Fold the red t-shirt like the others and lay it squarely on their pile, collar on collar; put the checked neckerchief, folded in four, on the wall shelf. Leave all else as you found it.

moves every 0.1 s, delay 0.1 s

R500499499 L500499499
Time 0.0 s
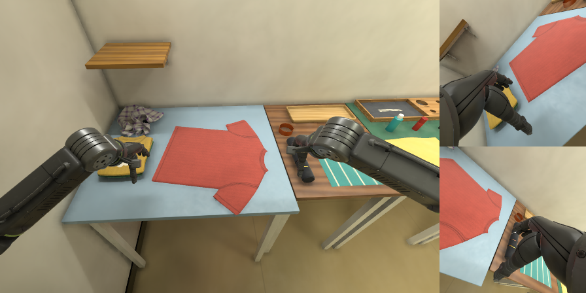C546 R559610342500600500509500600081t513490603i518589604m503590605r489590602l476588586e616575270 L443617341500600500491500400080t513510603i518411604m503410605r489410602l476412586e392594263

B504500500
B513498500
B526497500
B537495500
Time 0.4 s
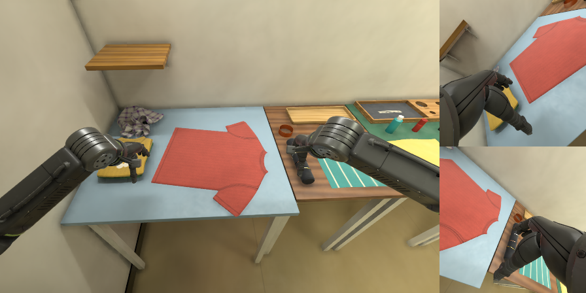C546 R559609342500600500509500600081t513490603i518589604m503590605r489590602l476588586e616576271 L443616342500600500491500400080t513510603i518411604m503410605r489410602l476412586e392594264

B545495501
B550494501
B550494501
B546494500
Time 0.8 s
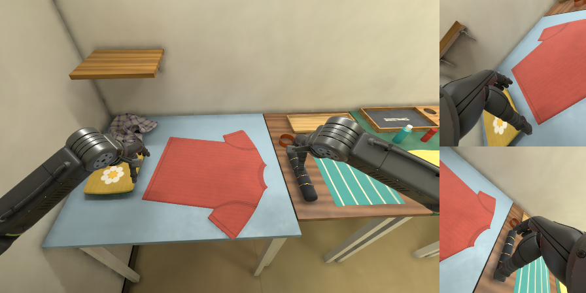C546 R559610342500600500509500600081t513490603i518589604m503590605r489590602l476588586e615575268 L443617341500600500491500400080t513510603i518411604m503410605r489410602l476412586e391594261

B538495500
B528497500
B515499500
hold
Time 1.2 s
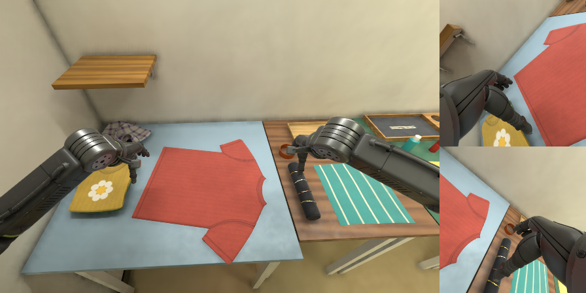C546 R559610341500600499509501600081t513490603i518589604m503590605r489590602l476588586e615575268 L443617340500600500491500400080t513510603i518411604m503410605r489410602l476412586e391593261

R499498496
hold
hold
hold
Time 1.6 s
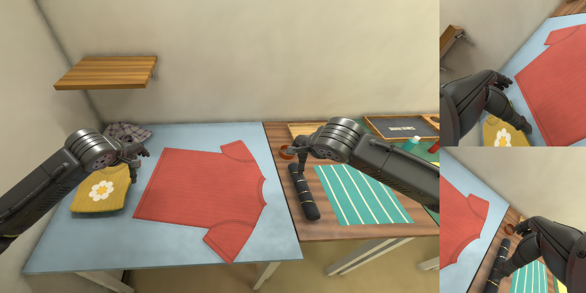C546 R559609342500600500509500600081t513490603i518589604m503590605r489590602l476588586e616575271 L443616341500600500491500400080t513510603i518411604m503410605r489410602l476412586e392593264

hold
hold
hold
R500498498 L500498498
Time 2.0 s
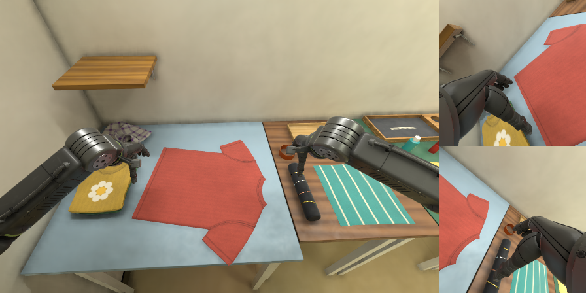C546 R559610341500600500509500600081t513490603i518589604m503590605r489590602l476588586e616575270 L443617341500600500491500400080t513510603i518411604m503410605r489410602l476412586e392594263

R500494499e499495501 L500494499e501495501
R500486500e499486501 L500486500e501487501
R500476500e499477501 L500476499e501478502
R500468499e500472501 L500468499e501473503
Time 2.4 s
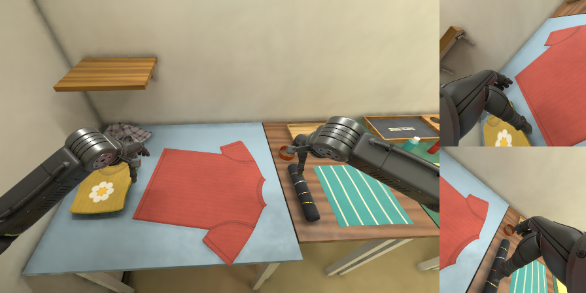C546 R559609341500600500509500600081t513490603i518589604m503590605r489590602l476588586e616576270 L443616341500600500491500400080t513510603i518411604m503410605r489410602l476412586e392594263

R500466498e500471501 L500466498e501471503
R500468498e499471501 L500467499e501471502
R500473499e499472500 L500472499e501472500
R500481499e499477500 L500481499e501477499
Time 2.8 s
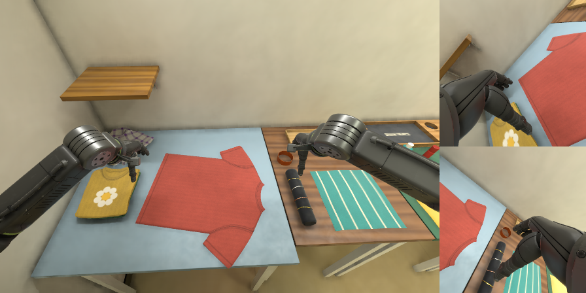C546 R559608341500600500509500600081t513490603i518589604m503590605r489590602l476588586e616576271 L443615341500600500491500400080t513510603i518411604m503410605r489410602l476412586e392594264

hold
L501496499
hold
hold
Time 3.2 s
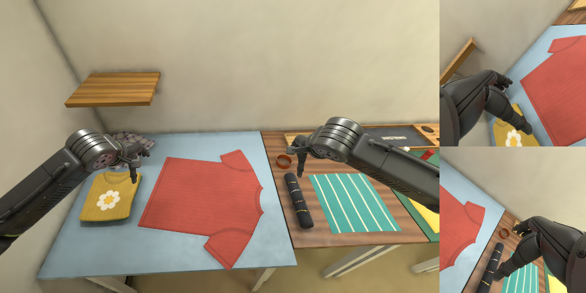C546 R559610341500600500509500600081t513490603i518589604m503590605r489590602l476588586e616575270 L443617341500600500491500400080t513510603i518411604m503410605r489410602l476412586e392594264

hold
hold
R494503493501499500500t500502501i500498501m500497500r500497500l500498501e501498500 L499505496t500498501i500502501m500503500r500503500l500502501e495494498
R488508486502498500500t500508501i500492501m500492500r500492500l500494503e501496500 L498512494t500492501i500508501m500508500r500508500l500506503e491489495
R481513480503497500500t500511501i500488501m500488500r500488500l500492504e502493501 L497520492t500489501i500512501m500512500r500512500l500508504e488485492
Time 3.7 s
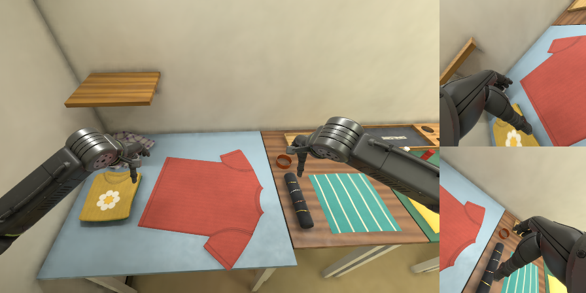C546 R559610341500600500509500600081t513490603i518589604m503589605r489589602l476587586e616575270 L443617341500600500491500400080t513510603i518411604m503411605r489410602l476413586e392593263

R476516476503496500500t500512500i500488500m500488500r500488500e501492502 L497524490500501500500t500488500i500512500m500512500r500512500e488486491
R473519473503496500500t500512500i500489500m500488500r500488500l501494503e499492505 L496528489t500488500i500511500m500512500r500512500l501506503e490490489
R471523470503495500500t500512500i500489500m500488500r500488500l501491502e497495507 L496531488t500488500i500511500m500512500r500512500l501509502
R469526468504495501500t500514500i500488500m500488500r500488500l500487502e494502507 L496534487t500486500i500512500m500512500r500512500l500513502
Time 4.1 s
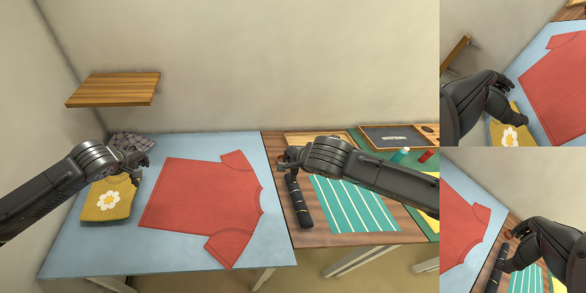C546 R552615335500600503505497600059t513504604i518574605m503575605r490575602l476579590e616573271 L442624338500600500490500400058t513496604i518426605m503425605r490425602l476421590e388589261

R468528467504495501500t500504500i500496500m500495500r500495500l500491501 L496536486500501500500t500496500i500504500m500505500r500505500l500509501
R467530466504494501500t501512498i500496499m500498499r500495500l500493500 L496537486t500488498i500504499m500502499r500505500l500507500
R467531466505494500500t500499500i500498500m500498500r500498500l500499500 L495538485t499500500i500502500m500502500r500502500l500501500e502511482
R466533466505494500500t500503500i500495500m500495500r500496500l500496500e483528505 L496539485t500497500i500505500m500505500r500504500l500504500
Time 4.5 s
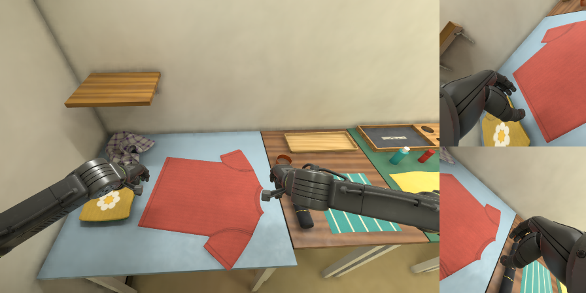C546 R542624325500600508500492600038t513514604i518565605m503566605r490565602l477567592e614576273 L441636334500600500490500401038t513486604i518435605m503434605r490435602l477433592e387590256

R465535466505494501500t500508499i500495500m500497500l500497500e479513517 L495539485500501500500t501492499i500506500m500503500l500503500
R466535467505494501500t502526493i500486497m500493498e471488536 L496538486t502475493i500514497m500507498
R466535468504494501500t500501500i500498500m500499500e450453564 L496536487t500497500i500502500m500501500
R470536470502495500500t499493502i500503501e425434577 L496535487501501500500t499507502i500497501
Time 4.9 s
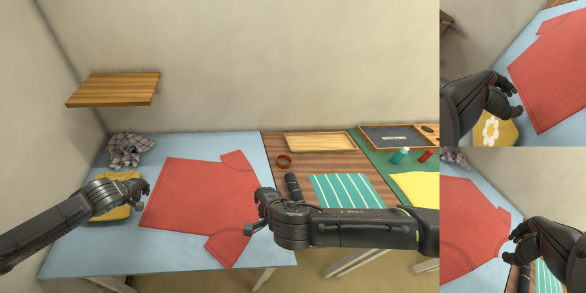C546 R531635315499599514493486599022t513525603i518558605m503561605r490561602l477563592e608581278 L439648330500600500489500401021t513475603i518443605m503439605r490438602l477437592e387593251

R476537473499496499500e409437570 L496534487
R480537476496498497500e416465547 L496532487
R480536477494499497500i500501500e436495525 L496530488500501500500t500503500
R479536477493500498500e460522508 L498526489
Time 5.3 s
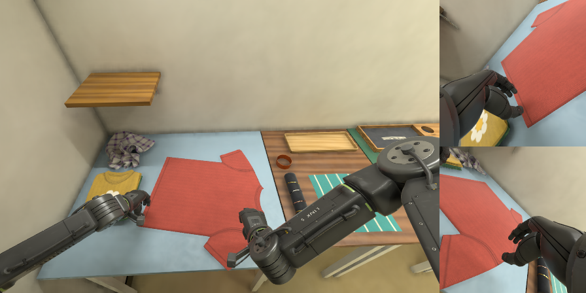C546 R521647305497599514488485598029t512519605i518560606m503561605r490561602l477563592e584564298 L438659326500600500488500401028t512481605i518440606m503439605r490439602l477437592e389596246

R479536477492499499500e478535498 L499523490
R480534480493499499500e490542491 L499516493
R481532482493499499500e495543487
R483529484494499499500e499541485 L500503498
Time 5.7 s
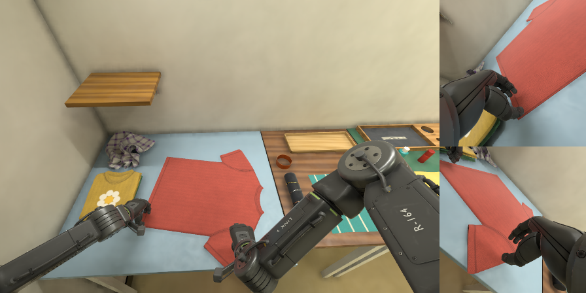C546 R514658299499600507487493599030t512518605i518560606m503561605r490561602l477563592e573573300 L437667324500600500487500401030t512482604i518440606m503439605r490439602l477437592e390599244

R486526486495500500500e501537485
R491519489497500500500e501527488
Re501515493
hold
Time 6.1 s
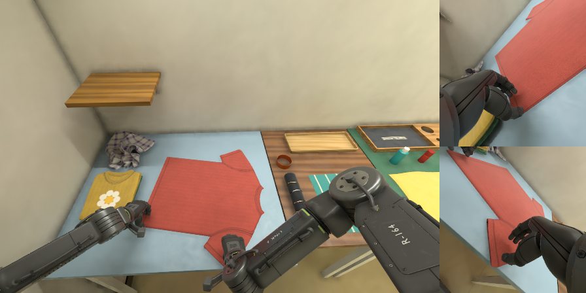C546 R509667294500600501487499599030t512518605i518560606m503561605r490561602l477563592e573585296 L437668323500600500487500401030t512482604i518440606m503439605r490439602l477437592e391599244

hold
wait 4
R502499498 L502498498
hold
hold
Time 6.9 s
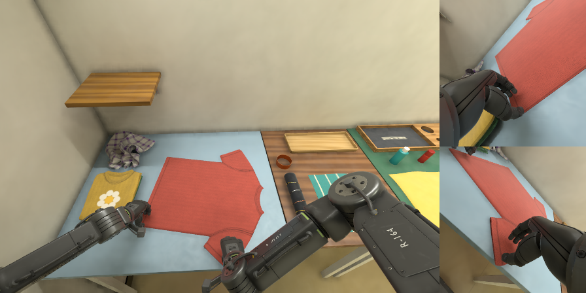C546 R509668294500600500487500599030t512518605i518560606m503561605r490561602l477563592e573587295 L437668323500600500487500401030t512482604i518440606m503439605r490439602l477437592e391599244

hold
R500502499e503504497 L500502500
R500505500e505507495 L500505500
R501508500e506511493 L501507500
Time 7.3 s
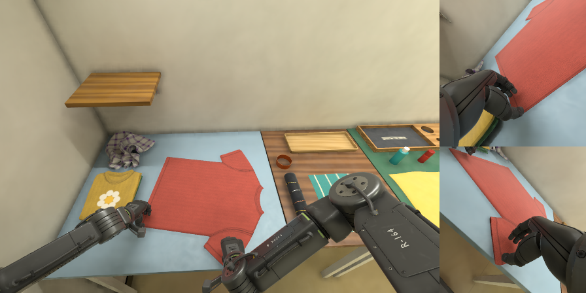C546 R509668293500600500487500599030t512518605i518560606m503561605r490561602l477563592e573587295 L438669323500600500487500401030t512482604i518440606m503439605r490439602l477437592e391599244

R501510500e506512492 L501509500
R501510500 L501510501
R501510500 L501510501
R501510500 L501509501
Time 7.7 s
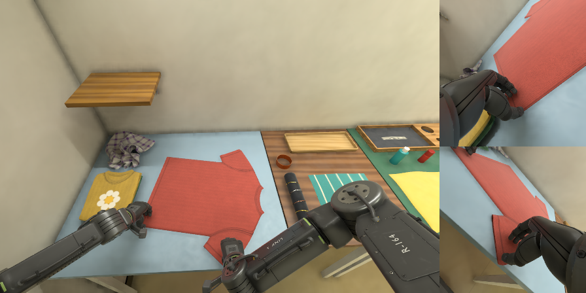C546 R509671294500600500487500599030t512518605i518560606m503561605r490561602l477563592e574591292 L437672324500600500487500401030t512482604i518440606m503439605r490439602l477437592e392601244

R501509499 L501508500
L501505500
hold
Rt501499500 Li500498500
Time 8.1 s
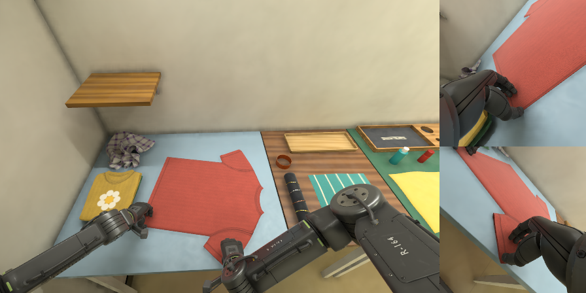C546 R509673294500600500487500599029t512519605i518561605m503561605r490561602l477563592e574592292 L438673325500600501487501401029t512482604i517441605m503440605r490439602l477437592e393602245

hold
Lm500499501
Rt501499500 Li501497500
hold
Li501496501m500498501
Rt501499500m500500501
hold
hold
Lm500498501
Li500496501
Lm500497502
Rt502499501
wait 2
L500504499
hold
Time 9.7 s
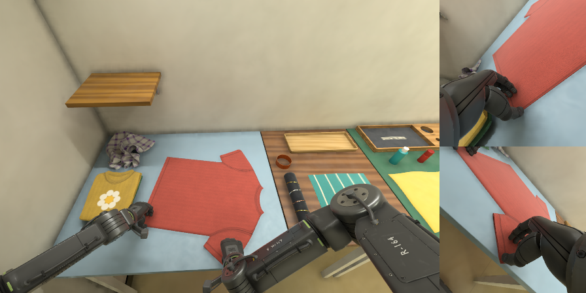C546 R509673295500600501487499599030t512518605i518560605m503561605r490561602l477563592e574592292 L438673325500600501487501401030t512482604i518439605m503439605r490439602l477437592e393602245

hold
Lm500496501
hold
Ri500500499
hold
Li500497500
Ri500501500m500501500
Ri500500501
Rt502498500
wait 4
Li500498501
Lm499497502
Rm499500501
hold
Lm500496501
hold
Ri500501500m500501501
hold
hold
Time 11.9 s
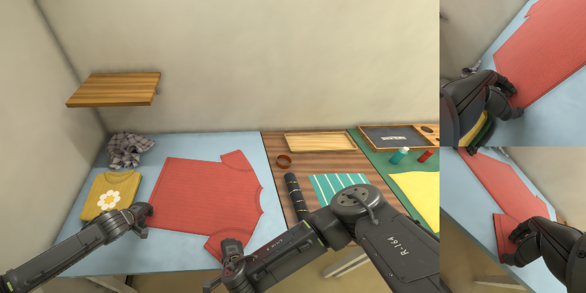C546 R509673295500600501487499599030t513518605i518561605m503560605r490561602l477563592e574592292 L438673325500600501487501401030t512482604i517439606m503439605r490439602l477437592e393602245

Rt501498501
Rm501501501 Lm500497501
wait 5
Li501498500
Rt500504500i500496500m500495500r500495500l500496500 L500503499t500495500i500505500m500504500r500505500l500504500
R501503500t500505500 L500502499m500505500
R501502500i500495500m500495500r500495500l500496500 Li500505500r500505500l500504500
Rt500506500i500495500m500495500r500495500l500495500 L500501498t500496500i500506500m500505500r500505500l500505500
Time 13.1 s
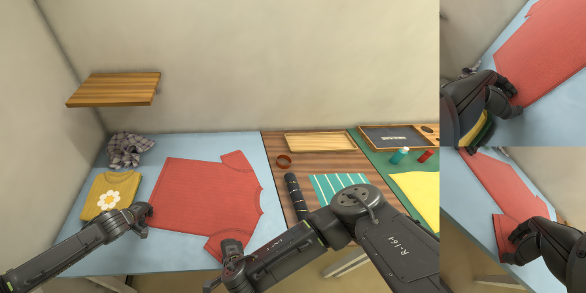C546 R509673294500600500487500599025t512520605i518557605m504557605r490557602l477560592e574592292 L438673325500600501487501401023t512478604i518442606m503442605r490443602l477440592e393602245

R501502499500500500500t500506500i500495500m500495500r500495500l500495500 Lt500496500i500506500m500505500r500505500l500505500
Ri500495500m500495500r500495500l500495500 Li500506500m500505500r500505500l500505500
Rt500506500i500495500m500495500r500494500l500494500 Lt500496500i500506500m500505500r500505500l500506500
Rt500506500i500495500m500495500r500494500l500494500 Lt500496500i500506500m500505500r500505500l500506500
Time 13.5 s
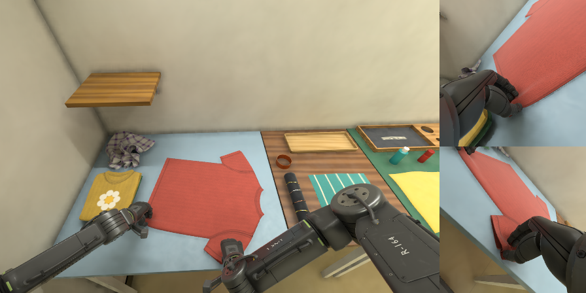C546 R509673294500600500487500599015t512524605i518553605m504552605r490552602l477555592e574592292 L438673325500600500487501401015t513475604i518448606m503447605r490448602l477445592e393602244

Rt500506500i500495500m500495500r500494500l500494500 Lt500496500i500506500m500505500r500505500l500506500
Rt500507500i500495500m500495500r500494500l500494500 Lt500495500i500507500m500505500r500505500l500506500
Rt501507499i500495500m500495500r500494500l500494500 Lt500495500i500507499m500505500r500506500l500506500
Rt501507500i500494500m500495500r500494500l500494500 Lt500494500i500507498m500505500r500506500l500506500
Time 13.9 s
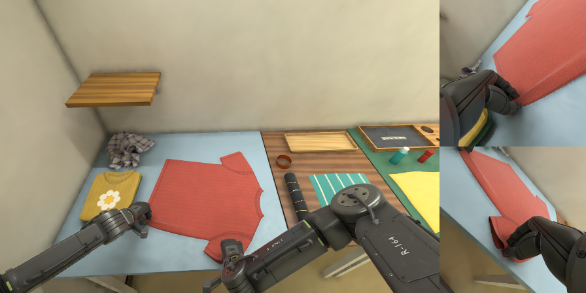C546 R509673294500600500487500599002t512531605i518546606m504546606r489544603l476547592e574592292 L438673325500600500487500401004t513471605i518455606m503454605r490454602l476453592e393602245

Rt501507499i500494499m500495499r500495499l501494500 Lt500494500i500506498m500505500r500506500l501506500
Ri500494498m500494499 Lt500493499m500505500
Rt501510497m500498499 Lt500497499m500506500
Rt503526489i498487495m500494497 Lt501481493i499509497m501505497
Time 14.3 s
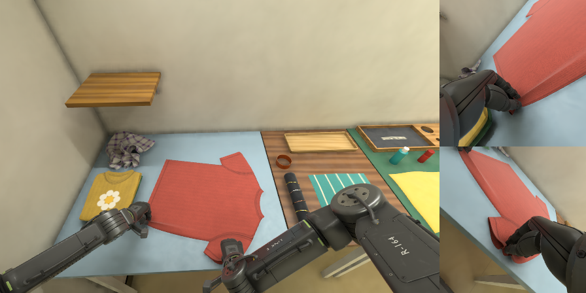C546 R509673294500600500487500599000t512533606i518544606m504542606r489539602l477540592e574592292 L438673325500600500487500401000t513470606i518457606m503457606r489461603l477460592e393602245

Rt506539478i497479490m501491494 Lt504465483i498517492m501508495
Rt507542472i497475487m501489493 Lt506454471i497523487m501511492r500501500
hold
Rt507540473 L500502499i498524487
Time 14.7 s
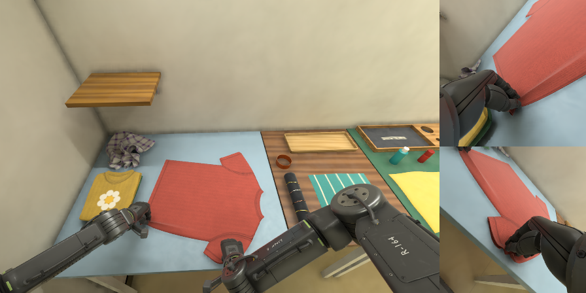C546 R509673294500600500487500599000t512543603i518540605m505541604r489538602l477540592e574592292 L438673325500600500487500401000t513468606i517457606m504458606r489462603l477460592e393602245

Rt507533477
hold
Rt507531478m502490495
hold
hold
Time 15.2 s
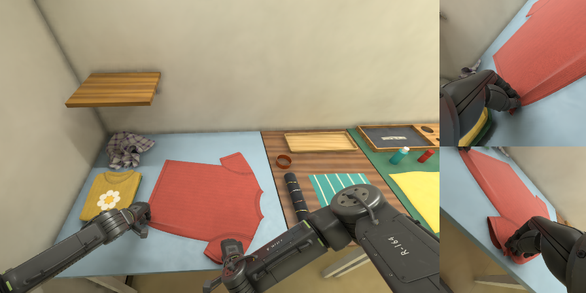C546 R509673294500600500487500599000t511548601i518540605m502540604r489538602l477540592e574592292 L438673325500600500487500401000t513468606i518457606m504458606r490462603l477460592e393602245

Rm502491495
Rt508526481i497480488
hold
hold
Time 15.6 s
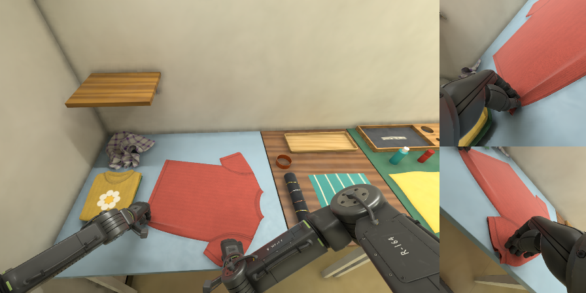C546 R509674294500600500487500599000t511554599i518538604m504535602r489538602l477540592e574592292 L438673325500600500487500401000t513468606i518457606m504458606r490462603l477460592e393602245

Rt507523482
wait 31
R501496499
R501492499501500500500
R501488500
R501487500502500500500
R500490499
